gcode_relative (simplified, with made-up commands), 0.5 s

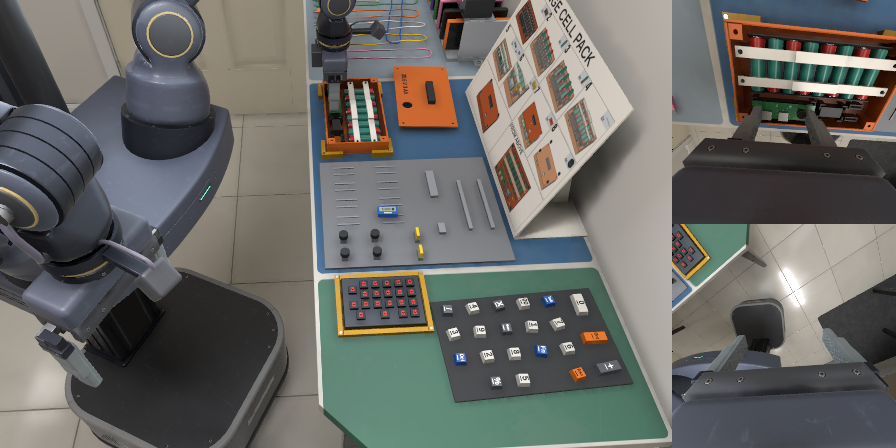R 327 -263 277, 0 0 -100, 0 -100 0, 110. L 245 447 43, -1 -1 -100, 45 -89 0, 62. Base. Camera 629 -432 777, -25 58 -77, 92 40 1

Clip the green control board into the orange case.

T2 G91 G1 X-0.4 Y-0.2 Z-7.0 A0.0 B0.0 C0.0 S52.7
